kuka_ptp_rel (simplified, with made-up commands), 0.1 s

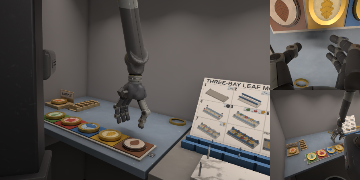R joints 72 43 -1 121 -1 18 -115, 185 -417 67, 0 0 -100, 83 56 0, 77, tips 0 -52 176, 30 49 178, 0 49 178, -30 49 178. Torso joints 920. Base. Camera -583 -176 358, 94 -30 -19, -29 -95 7

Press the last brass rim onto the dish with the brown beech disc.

PTP_REL {A1 -0.31, A2 1.79, A3 -0.23, A4 -4.68, A5 -0.72, A6 3.37, A7 -0.76}
GRIP(77.6)
